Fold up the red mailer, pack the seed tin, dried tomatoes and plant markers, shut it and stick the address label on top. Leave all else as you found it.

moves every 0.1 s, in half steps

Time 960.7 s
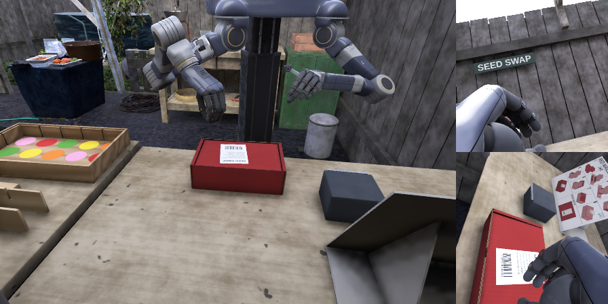C529 R485565424501600501586500449021t515529624i521565625m504565625r487565621l473568609e437555493 L547557441442546432496581559016t515469624i521438625m504438625r488437622l472435609e651570510

R418454505e481468512
R419454506e481466510
R425456506e486468505
R453472504e491478503
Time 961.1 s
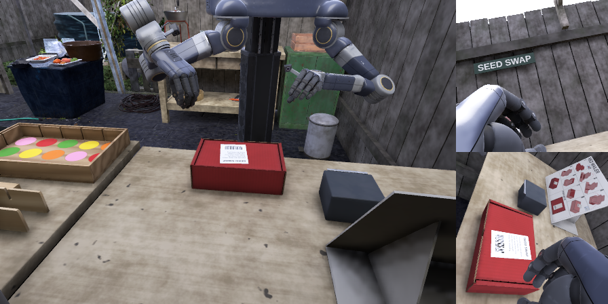C529 R468556424501600501586499449021t515529624i521565625m504565625r487565621l473568609e433548496 L547557441442546432496581559016t515469624i521438625m504438625r488437622l472435609e651570510

R486492503
hold
hold
R487490504t500496500i500504500m500504500r500504500l500504500 L514492509t500504500i500495500m500495500r500495500l500495500
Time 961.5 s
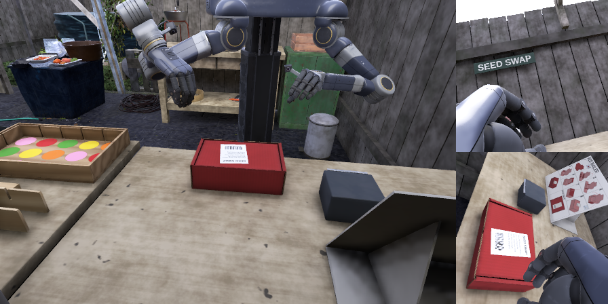C529 R467556424501600502586500450021t515529624i521565625m504565625r487565621l473568609e433547496 L548557441442546433496581559017t515469624i521438625m504438625r488436622l472435609e651570510

R473482507t500487500i500513500m500512500r500511500l500512500 L527486516t500513500i500487500m500486500r500487500l500488500
R467480507t500479500i500520500m500516500r501515501l499520500 L529484519t500521500i500479500m500479500r500480500l500481500
R467480507t500474500i500525500m500521501r500520501l500521498 L529484519t500525500i500475500m500475500r500475500l500480499
R469480505t500477500i500526499m500525500r500523500l500520495 L529484519t500526500i500474500m500478501r500480500l500479496
